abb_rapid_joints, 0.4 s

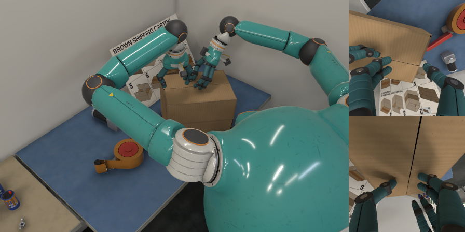R joints 90 37 -61 80 105 -75 -116, 492 52 1034, -8 51 -86, -99 3 11, 43, tips 0 -30 145, 12 31 147, -12 30 147. L joints 88 57 -54 108 88 -97 -20, 468 143 1067, 20 -5 -98, -2 100 -6, 66, tips 0 43 146, 12 -40 147, -12 -41 147. Torso joints 483. Base. Camera -433 412 1786, 70 -20 -69, -28 -96 0
T_ROB_R: MoveAbsJ [89.7,36.5,-60.9,80.4,104.9,-74.7,-116.2], vmax, fine, tool0;
T_ROB_R: g_MoveTo 43.5;
T_ROB_R: Set_thumb [0.0,-30.1,144.5];
T_ROB_R: Set_index [11.5,30.6,146.7];
T_ROB_R: Set_middle [-11.5,30.3,146.8];
T_ROB_L: MoveAbsJ [87.7,57.3,-54.1,107.5,88.1,-97.4,-20.4], vmax, fine, tool0;
T_ROB_L: g_MoveTo 66.2;
T_ROB_L: Set_thumb [0.0,43.0,145.6];
T_ROB_L: Set_index [11.5,-40.1,146.8];
T_ROB_L: Set_middle [-11.5,-40.6,146.5];
Set_torso [482.6];
Set_base [0.0,0.0,0.0];

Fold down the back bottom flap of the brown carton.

T_ROB_R: MoveAbsJ [87.3,41.0,-62.3,89.9,99.5,-63.5,-99.8], vmax, fine, tool0;
T_ROB_R: g_MoveTo 44.5;
T_ROB_R: Set_thumb [0.0,-31.0,145.8];
T_ROB_R: Set_index [11.5,29.8,147.5];
T_ROB_R: Set_middle [-11.5,30.7,146.8];
T_ROB_L: MoveAbsJ [88.3,60.3,-53.4,102.9,91.9,-102.1,2.2], vmax, fine, tool0;
T_ROB_L: g_MoveTo 66.0;
T_ROB_L: Set_thumb [0.0,41.5,144.9];
T_ROB_L: Set_index [11.5,-40.6,146.8];
T_ROB_L: Set_middle [-11.5,-40.9,146.4];
Set_torso [481.6];
Set_base [-0.1,0.1,0.0];
